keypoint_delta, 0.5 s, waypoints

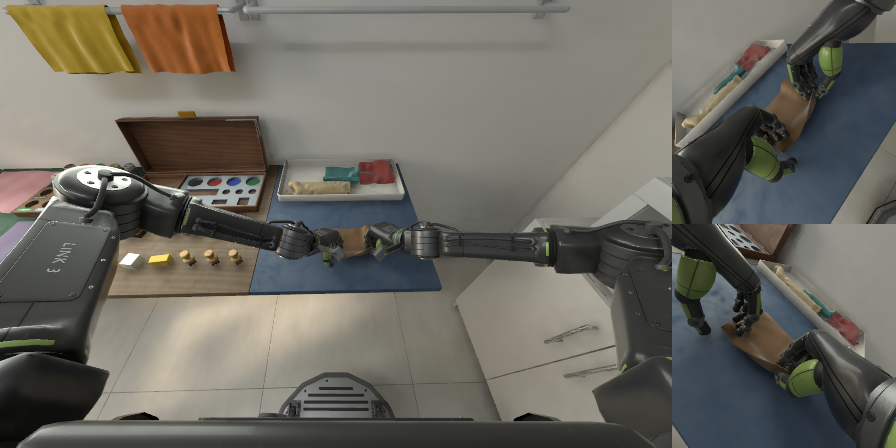R 109 572 397, -18 98 8, -40 -14 90, 2, tips 16 41 122, 21 59 125, 4 58 124, -13 55 121, -28 56 109. L -5 571 367, 17 98 -4, -42 3 -91, 35, tips 15 -23 124, 21 -71 125, 4 -75 125, -12 -72 121, -27 -74 109. Base. Head 0 49. Camera 1390, 0 75 66, 100 0 0

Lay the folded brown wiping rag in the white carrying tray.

R500501500498499504502500496t500507498i500493498m500499499r500500500l500501500 L500504487498505522502494529t500500500m500501501r500500500l500501500 B500500500
